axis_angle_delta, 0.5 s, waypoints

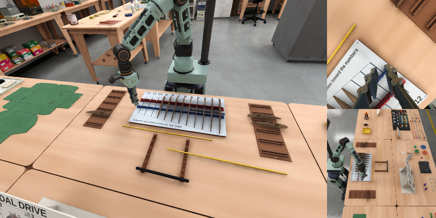R 418 -221 71, -1 0 -100, -58 -82 0, 19. Base. Camera 1010 140 611, -70 -23 -68, -25 97 -7

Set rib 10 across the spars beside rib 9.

position: 5.4 -13.1 0.0; rotation: -0.01 -0.02 -1.00 32.6
base: 0.0 0.0 0.0
